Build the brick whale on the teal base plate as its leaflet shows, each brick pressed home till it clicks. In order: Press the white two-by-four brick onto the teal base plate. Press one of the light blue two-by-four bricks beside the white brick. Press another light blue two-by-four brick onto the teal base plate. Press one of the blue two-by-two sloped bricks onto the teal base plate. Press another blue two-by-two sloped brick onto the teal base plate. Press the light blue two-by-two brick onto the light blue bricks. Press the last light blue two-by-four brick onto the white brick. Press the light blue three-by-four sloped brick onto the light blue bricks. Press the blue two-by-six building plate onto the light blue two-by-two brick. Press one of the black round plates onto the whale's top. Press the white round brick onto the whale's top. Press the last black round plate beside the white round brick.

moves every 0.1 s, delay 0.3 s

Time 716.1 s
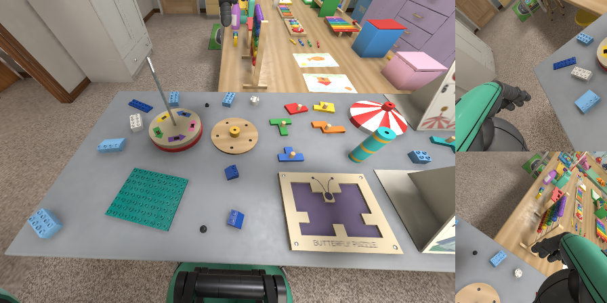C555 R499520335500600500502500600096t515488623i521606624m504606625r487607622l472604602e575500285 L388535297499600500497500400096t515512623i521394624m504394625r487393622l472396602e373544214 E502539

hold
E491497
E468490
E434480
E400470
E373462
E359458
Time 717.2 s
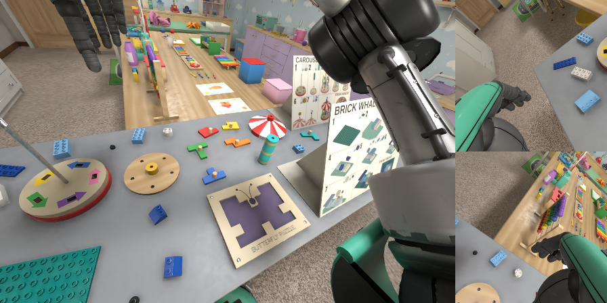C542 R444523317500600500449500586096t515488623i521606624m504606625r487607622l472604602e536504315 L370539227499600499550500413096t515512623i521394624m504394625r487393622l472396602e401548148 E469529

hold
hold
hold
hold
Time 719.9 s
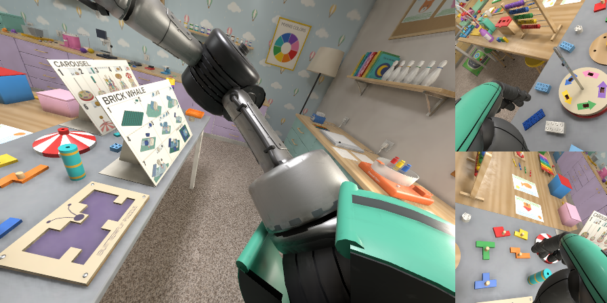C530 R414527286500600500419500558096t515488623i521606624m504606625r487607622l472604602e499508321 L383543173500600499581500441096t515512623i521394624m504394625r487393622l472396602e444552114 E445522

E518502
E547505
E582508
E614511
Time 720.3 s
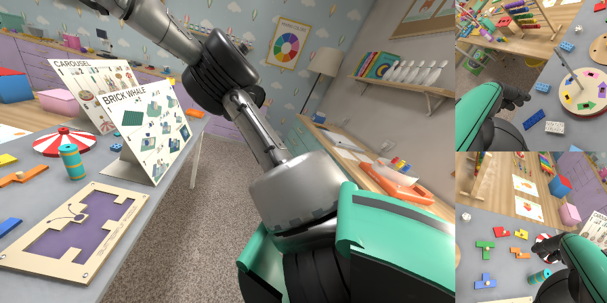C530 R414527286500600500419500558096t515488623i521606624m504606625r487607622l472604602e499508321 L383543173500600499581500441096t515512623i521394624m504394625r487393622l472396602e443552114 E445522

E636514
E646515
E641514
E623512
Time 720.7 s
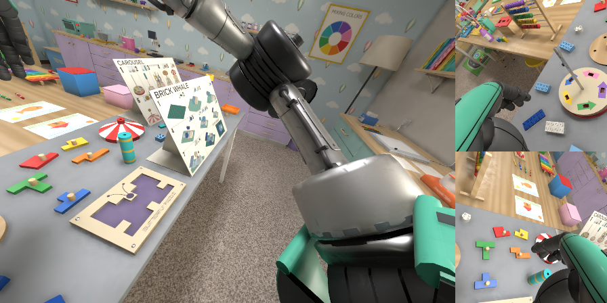C535 R432526307500600500437500577096t515488623i521606624m504606625r487607622l472604602e523507318 L372541206500600499563500422096t515512623i521394624m504394625r487393622l472396602e415550133 E460524

E592509
E555506
hold
hold
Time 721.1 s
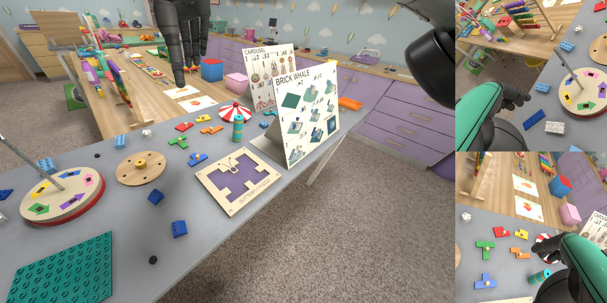C542 R485523332500600500489500599096t515488623i521606624m504606625r487607622l472604602e567504292 L380539280499600500511500401096t515512623i521394624m504394625r487393622l472396602e377548195 E494527

hold
hold
hold
hold
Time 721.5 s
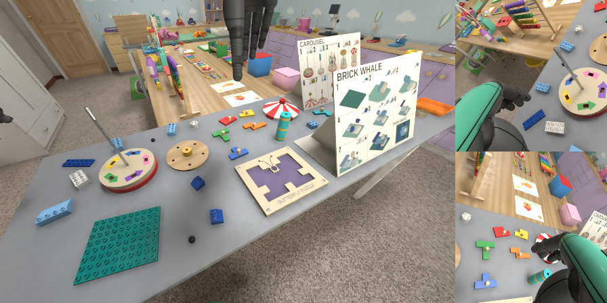C544 R504523333500600500507500600096t515488623i521606624m504606625r487607622l472604602e578504279 L391538301499600500493500400096t515512623i521394624m504394625r487393622l472396602e373547218 E505528

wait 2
L501500501
L503499502500501499500
L504499503500502499500e500502507
L505499504500503499500e500503509
L506498505501503499500e500502508
L507498506501503499500e500501509
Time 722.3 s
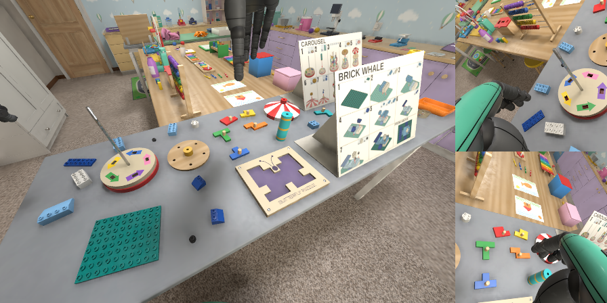C544 R504523333500600500507500600096t515488623i521606624m504606625r487607622l472604602e578504279 L392538301500600500491500400096t515512623i521394624m504394625r487393622l472396602e372547218 E505528

L508497507501504499500e500501511
L510497508500504499500e500500514
L511496509500505499500e500499515
L511495509501505499500e500498514
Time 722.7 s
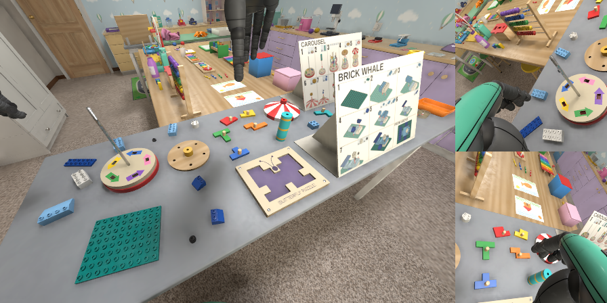C544 R504523333500600500507500600096t515488623i521606624m504606625r487607622l472604602e578504279 L395538304501600501487501401096t515512623i521394624m504394625r487393622l472396602e372548222 E505528

L511494509501505499500e500497514
L511492508501505500500e500496514
L511491508501505501500e500495514
L511490508501505501500e500491513
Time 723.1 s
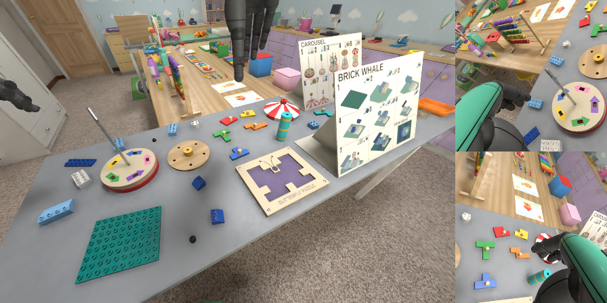C544 R504523333500600500507500600096t515488623i521606624m504606625r487607622l472604602e578504279 L399536308503600501480501402096t515512623i521394624m504394625r487393622l472396602e372548228 E505528

L510490508500504501500e500491513
L509489507500504502500e500490512
L508488506500503503500e500489511
L506487504501503503500e501487510
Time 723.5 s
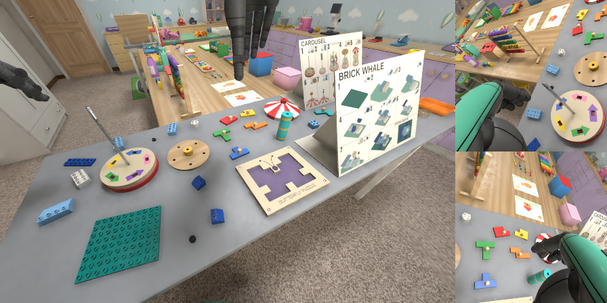C544 R504523333500600500507500600096t515488623i521606624m504606625r487607622l472604602e578504279 L404532311502600501473502404096t515512623i521394624m504394625r487393622l472396602e372545233 E505528

L503487503501502503500e501488508
L501487502501501503500e500488504
L498487501500500503500e500486503
L496488500500499503500e500485501
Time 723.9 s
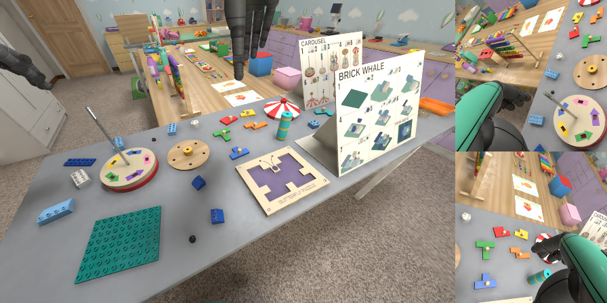C544 R504523333500600500507500600096t515488623i521606624m504606625r487607622l472604602e578504279 L406528313498600501469501405096t515512623i521394624m504394625r487393622l472396602e372540238 E505528

L493487499500498503500e499487499
L491488497500497503500e499488495
L489487496501497502500e500489493
L488490495500496502500
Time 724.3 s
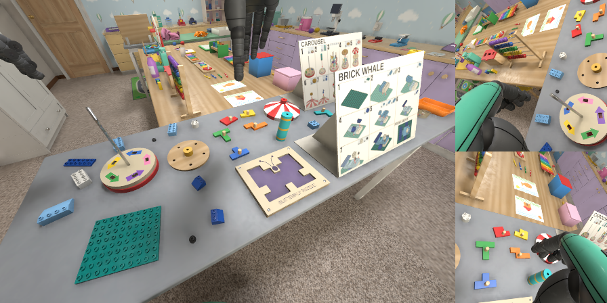C544 R504523333500600500507500600096t515488623i521606624m504606625r487607622l472604602e578504279 L405523314493600501469499405096t515512623i521394624m504394625r487393622l472396602e372534239 E505528

L486491495500496501500e499493493
L484491494500496501500e499489488
L483493493500495500500e498491483
L482493491501494499500e498498489
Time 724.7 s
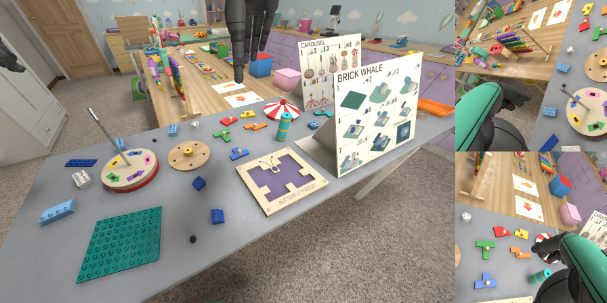C543 R505524333500600500507500600096t515488623i521606624m504606625r487607622l472604602e578504279 L400519312490599501474498403096t515512623i521394624m504394625r487393622l472396602e372530237 E505528

L483494491501495498500e498502494
L483498492500496498500e498504494
L483498492500496498500e499501491
L485500492499496498500e499502492
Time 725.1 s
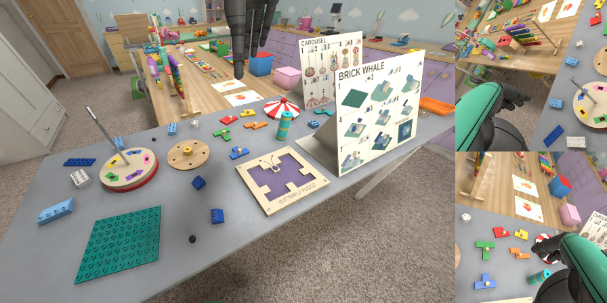C544 R504522333500600500507500600096t515488623i521606624m504606625r487607622l472604602e578503279 L393515309491600501481499402096t515512623i521394624m504394625r487393622l472396602e372526231 E505528

L486500492499496498500e499503493
L488500493500497498500e499503494
L489501494500497497500e500503493
L490501495500498497500e499505495
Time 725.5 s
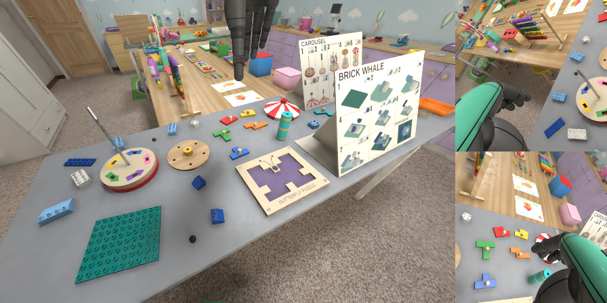C544 R504523333500600500507500600096t515488623i521606624m504606625r487607622l472604602e578504279 L387515306494600500487499401096t515512623i521394624m504394625r487393622l472396602e371528228 E505528

L492502496500498498500e500504497
L494500496e500502495
L495502497500499499500e499504497
L496500498500499498500
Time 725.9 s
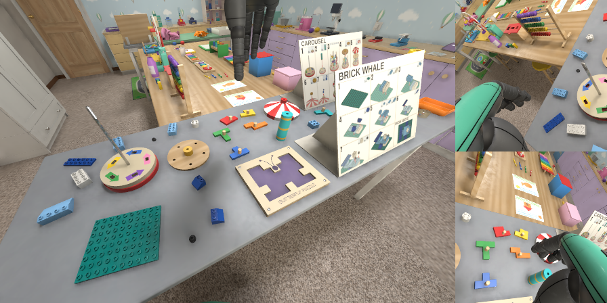C544 R504523333500600500507500600096t515488623i521606624m504606625r487607622l472604602e578504279 L382515303498600500490500400096t515512623i521394624m504394625r487393622l472396602e371529225 E505528

hold
hold
hold
hold
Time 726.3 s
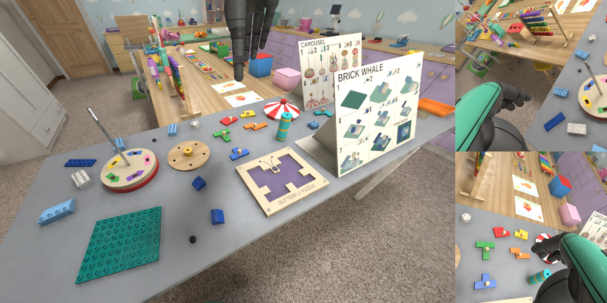C543 R504523333500600500507500600096t515488623i521606624m504606625r487607622l472604602e578504279 L380516303500600500492500400096t515512623i521394624m504394625r487393622l472396602e371531225 E505528

hold
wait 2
Lm500501500
Li498500500m500515500r500508501l500501501
Li496500500m500547485r500538496l502520507
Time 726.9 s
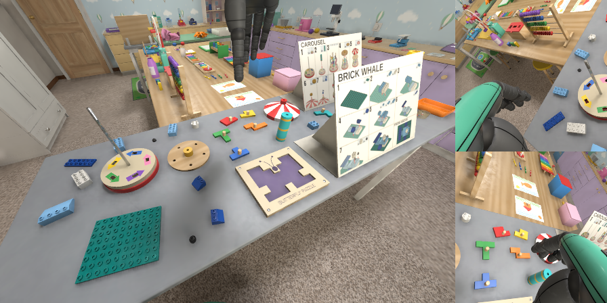C543 R504523333500600500507500600096t515488623i521606624m504606625r487607622l472604602e578504279 L380516303500600500492500400096t515512623i521394624m504394625r487393622l472396602e371531225 E505528

Li495500500m501555465r502563471l505552499
Lm502543453r502555450l507563471
Li498500500m502519464r502528451l505543452
Lr501505472l502514460
Lm501501494l500500484
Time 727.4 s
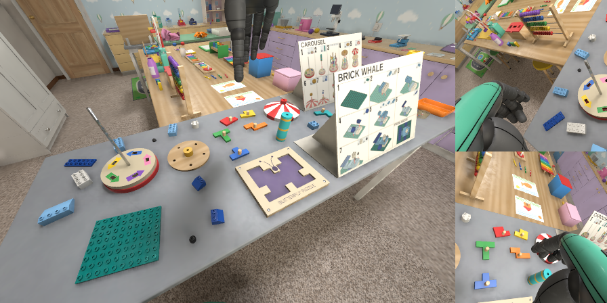C543 R504523333500600500507500600096t515488623i521606624m504606625r487607622l472604602e578504279 L380516303500600500492500400081t515512623i517394624m504438611r487432616l474418609e371531225 E505528

Lm500500498r500499497l501500498
L501504504500501500500t500495501i500505501r500500498l501500497
L502513512500504500500t500489501i500511501
L504524521500508500500t500488501i500511501
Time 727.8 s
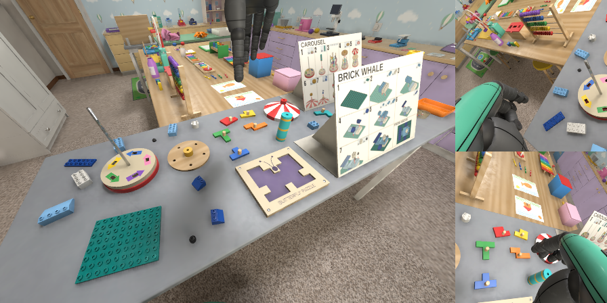C543 R504523333500600500507500600096t515488623i521606624m504606625r487607622l472604602e578504279 L380516303500600500492500400072t515512623i516395624m506457575r490460568l478461562e371531225 E505528

L505533529500512500500t500487500i500512500
L506538535500514500500t500488500i500513500
L507540538501515500500t500487500i500512500
L507541538501516500500t500490500i500509500m500500499
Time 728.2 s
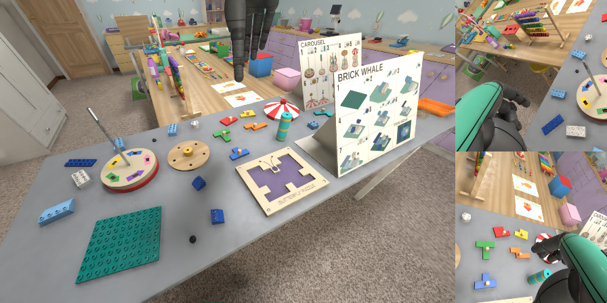C543 R504523333500600500507500600096t515488623i521606624m504606625r487607622l472604602e578504279 L381521307500600500487500401057t515503624i516405625m506456575r490460566l479461560e371531224 E505528

L507542538501515500500t500498500i500502500m500500499
L507542538501515500500t500498500i500504500
L507542539501515500500t501487499i501514499m500500498r500500498l500499498
L507542539501515500500t500499500i499500500m500500501r500500501l500499500
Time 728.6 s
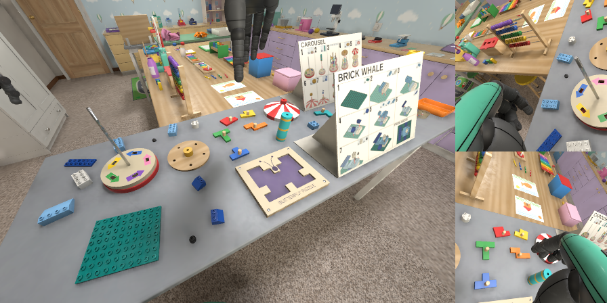C543 R504523333500600500507500600096t515488623i521606624m504606625r487607622l472604602e578504279 L383538322500600499466499406035t515488624i516419625m506456574r490460566l479461560e371531229 E505528

L507542539501515500500m500500501r500500501l500500501
L507541538501515500500
L507541538501515500500
L507539537501515500500i500499500
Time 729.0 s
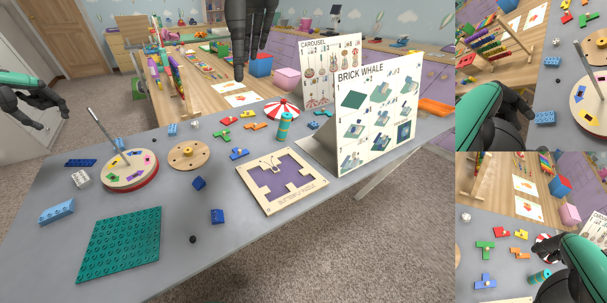C543 R504523333500600500507500600096t515488623i521606624m504606625r487607622l472604602e578504279 L386555338500600499447500415023t516480624i516428625m506456573r490460565l479461558e373532240 E505528

L507537534501515500500
L505533528501515501500
L504528522501513501500
L503523515501510501500
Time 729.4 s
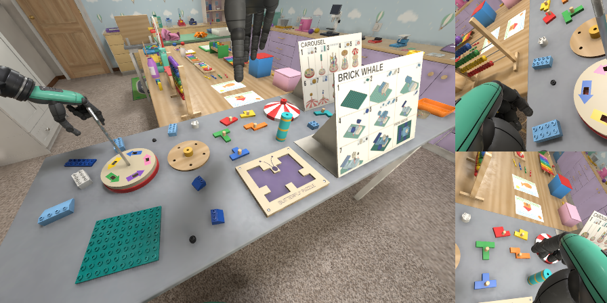C543 R504523333500600500507500600096t515488623i521606624m504606625r487607622l472604602e578504279 L389572353501600499430500429033t515486624i515420625m506456574r490460566l479461560e378536257 E505528

L502519509
L500513504500502500500
L500506501
hold
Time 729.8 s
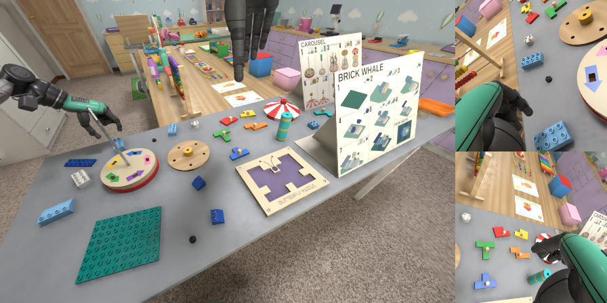C544 R504523333500600500507500600096t515488623i521606624m504606625r487607622l472604602e578504279 L390585363500600500418500443034t515487624i515420625m506456574r490460566l479461560e388540272 E505528

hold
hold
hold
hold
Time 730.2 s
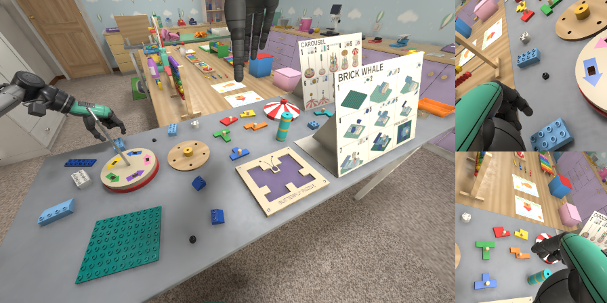C543 R504523333500600500507500600096t515488623i521606624m504606625r487607622l472604602e578504279 L391589364500600500417500444034t515487624i515420625m506456574r490460566l479461560e390541274 E505528

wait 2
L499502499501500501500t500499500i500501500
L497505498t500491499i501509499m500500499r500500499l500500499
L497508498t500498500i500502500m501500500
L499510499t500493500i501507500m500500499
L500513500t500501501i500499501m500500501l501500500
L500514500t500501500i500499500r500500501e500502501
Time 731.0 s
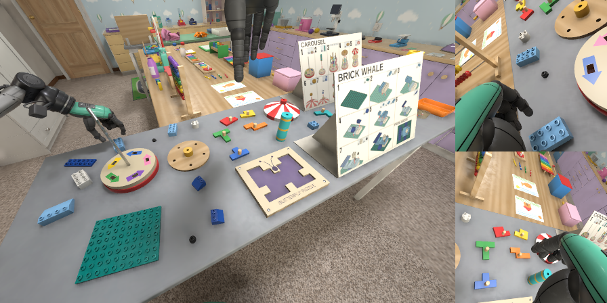C543 R504523333500600500507500600096t515488623i521606624m504606625r487607622l472604602e578504279 L390590364499600500417500444031t515485624i515422625m506456574r490460566l479461560e389542273 E505528

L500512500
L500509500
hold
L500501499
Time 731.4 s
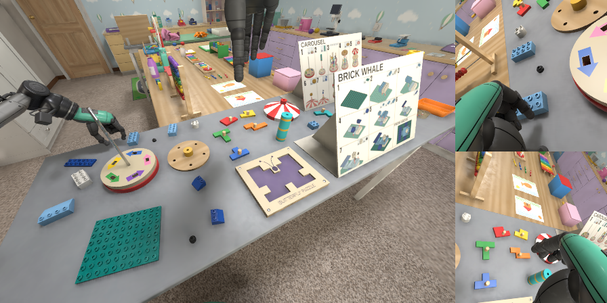C544 R504523333500600500507500600096t515488623i521606624m504606625r487607622l472604602e578504279 L390595363499600500417500445026t515482625i515425625m506456574r490460566l479461559e389543273 E505528

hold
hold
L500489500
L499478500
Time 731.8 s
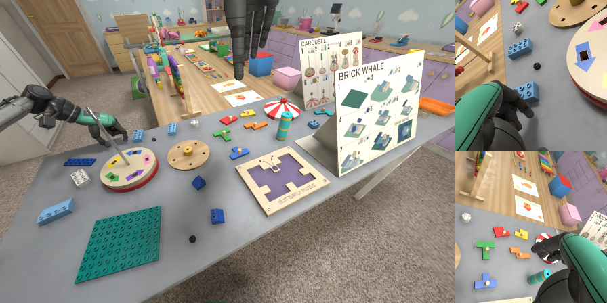C544 R504523333500600500507500600096t515488623i521606624m504606625r487607622l472604602e578504279 L390597363499600500417500444028t515483624i515423625m506456575r490460566l479461559e389543273 E505528

L496466499
L494460498
L492459498
L492463498
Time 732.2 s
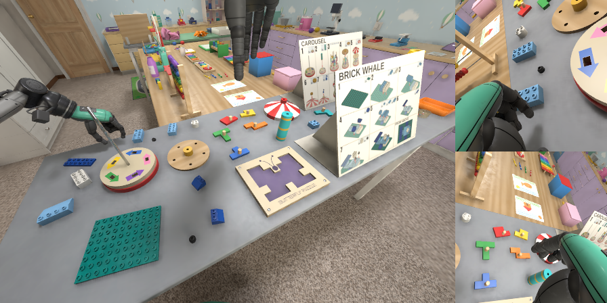C544 R504523333500600500507500600096t515488623i521606624m504606625r487607622l472604602e578504279 L389591363499600500417500444028t515483624i515423625m506456575r490460566l479461559e389542272 E505528

L492470498
L493477499
L496487499499500500500
hold
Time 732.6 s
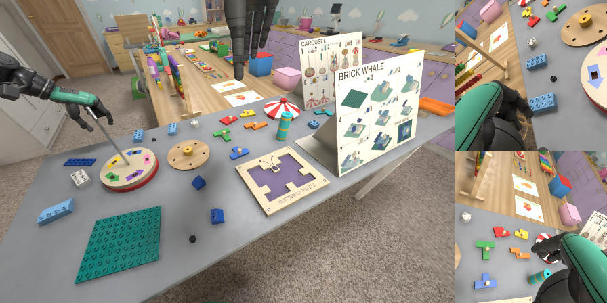C544 R504523333500600500507500600096t515488623i521606624m504606625r487607622l472604602e578504279 L386576362500600501417500444028t515483624i515423625m506456575r490460566l479461559e389537273 E505528

hold
hold
L500499500 B500497501
B502486505
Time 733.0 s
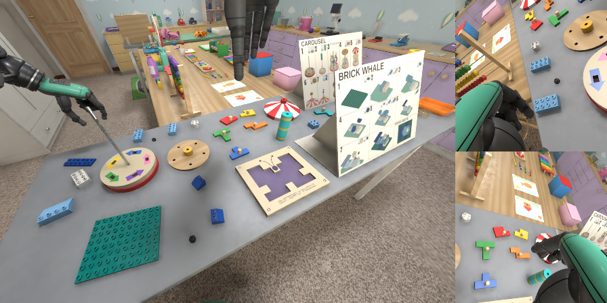C544 R504523333500600500507500600096t515488623i521606624m504606625r487607622l472604602e578504279 L385571362500600500417500444028t515483624i515423625m506456575r490460566l479461559e390534275 E505528

B505471512
B507456519
B508446523
B509441526
B510441526
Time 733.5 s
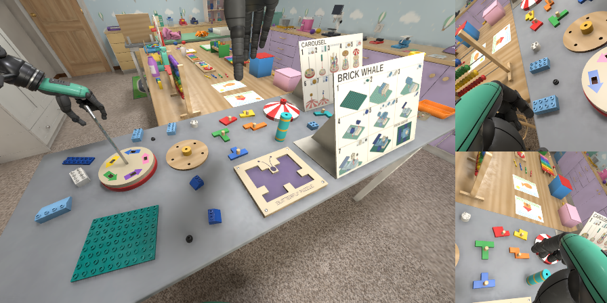C544 R504523333501600500507500600096t515488623i521606624m504606625r487607622l472604602e580504279 L385572362500600500417500444028t515483624i515423625m506456575r490460566l479461559e392534275 E505528

B509446524
B508454520
B505467515
B503482508
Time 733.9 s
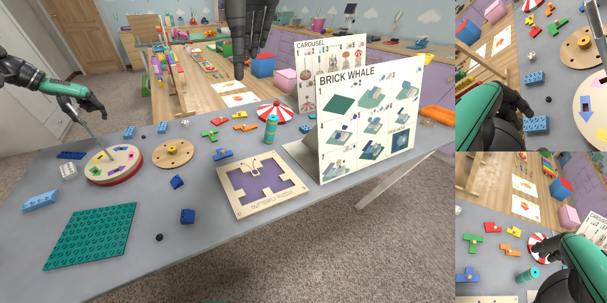C544 R504523333500600500507500600096t515488623i521606624m504606625r487607622l472604602e578504279 L385571362500600500417500444028t515483624i515423625m506456575r490460566l479461559e390534275 E505528

hold
hold
hold
hold
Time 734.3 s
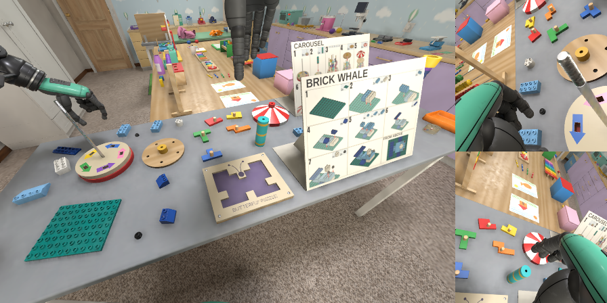C544 R504523333500600500507500600096t515488623i521606624m504606625r487607622l472604602e577504279 L384570362499600500417499444028t515483624i515423625m506456575r490460566l479461559e389534275 E505528

hold
hold
hold
hold
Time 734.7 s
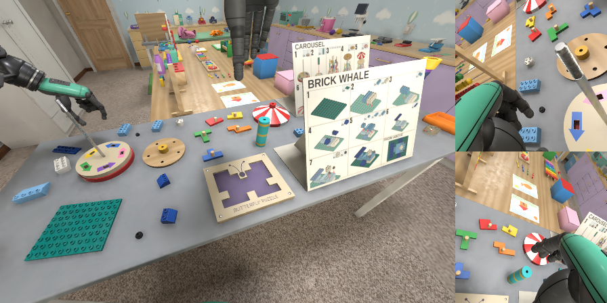C544 R504523333500600500507500600096t515488623i521606624m504606625r487607622l472604602e578504279 L385571362500600500417500444028t515483624i515423625m506456575r490460566l479461559e391534275 E505528

hold
hold
L492503493500499500500t500504500i500496500
L482508485500498500500
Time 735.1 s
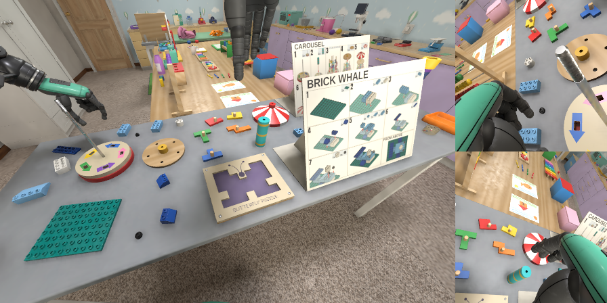C544 R504523333500600500507500600096t515488623i521606624m504606625r487607622l472604602e578504279 L385571362500600500417500444028t515483624i515423625m506456575r490460566l479461559e391534275 E505528

L472513478500497500500
L467516474500496500500
L463518471500495499500
L463518470500494499500
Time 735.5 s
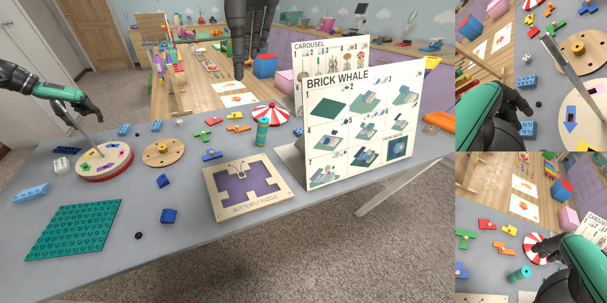C544 R504523333500600500507500600096t515488623i521606624m504606625r487607622l472604602e578504279 L380573358500600500418499443033t515486624i515420625m506456575r490460566l479461559e388535272 E505528

L465518472500494500500
L469517475500495500500
L475516479500496500500
L480516484500496500500
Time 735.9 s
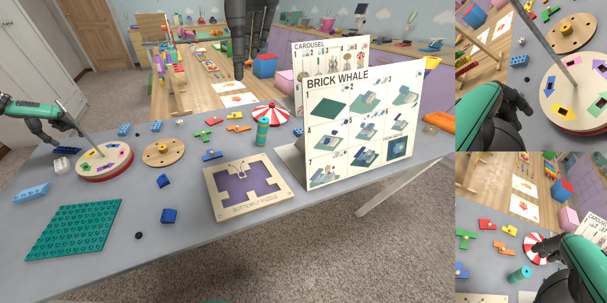C544 R504523333500600500507500600096t515488623i521606624m504606625r487607622l472604602e578504279 L365580347500600500422500437034t515487624i515420625m506456575r490460566l479461559e381538261 E505528

L488515490
L494514495500499500500
L498508499
hold
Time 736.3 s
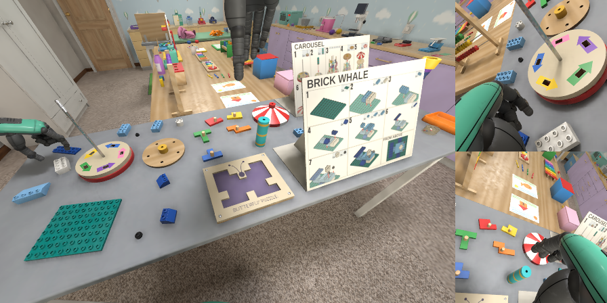C544 R504523333500600500507500600096t515488623i521606624m504606625r487607622l472604602e578504279 L355587339500600500426500432034t515487624i515420625m506456575r490460566l479461559e377539254 E505528

hold
hold
L500500499
Lt500496500i500503500
L500502497500499500500t500495500i500504500m500500499r500500499
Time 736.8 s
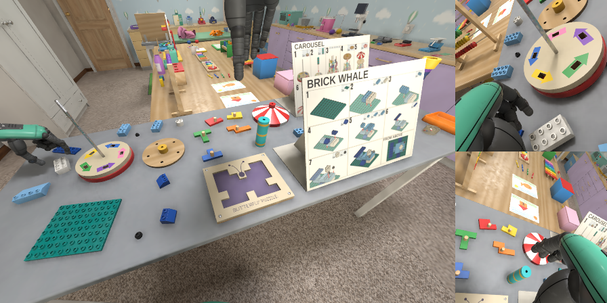C544 R504523333500600500507500600096t515488623i521606624m504606625r487607622l472604602e578504279 L355590338500600500427500432034t515487624i515420625m506456575r490460566l479461559e377540253 E505528

L501504495t501485498i501514498m500500497r500499498l500500498
L501506495t500499500i500501500m500500499r500499500l500500501
L500507497t501490499i501510499m500500499r500500499l500500499
L500509499t499506501i499495501m500500502r500500501l500500501
L500511500
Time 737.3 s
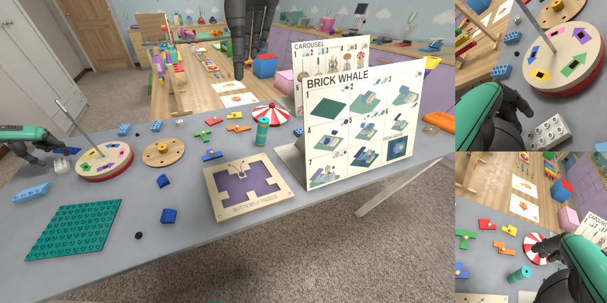C544 R504523333500600500507500600096t515488623i521606624m504606625r487607622l472604602e578504279 L355591337500600500427500431025t515481624i515425625m506456574r490460566l479461559e376540252 E505528

L500510500
L500507500t500503500
hold
L500501500
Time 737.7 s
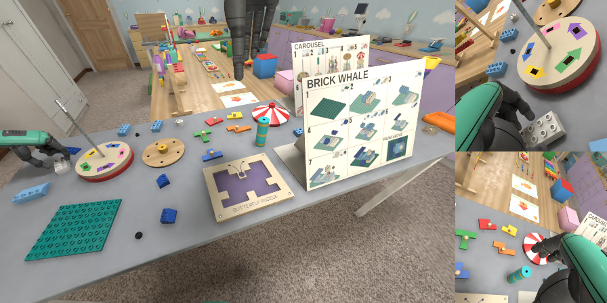C544 R504523333500600500507500600096t515488623i521606624m504606625r487607622l472604602e578504279 L355595336500600500427500432023t515480624i515426625m506456574r490460566l479461559e376540251 E505528

hold
hold
Lt500497500i500502500
Lt500495500i500504500
Lt500495500i500504500
